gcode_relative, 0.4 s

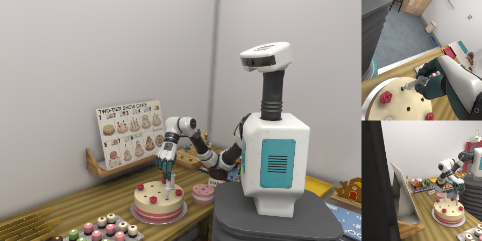R 358 -176 190, 6 7 -100, 11 99 8, 7, tips 16 35 124, 24 59 125, 7 54 126, -10 43 56, -22 41 51. Base. Camera 201 847 691, 10 -96 -25, -99 -12 4

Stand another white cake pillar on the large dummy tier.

G91 G1 X1.5 Y0.1 Z-0.7 A0.0 B0.0 C0.0 S0.0
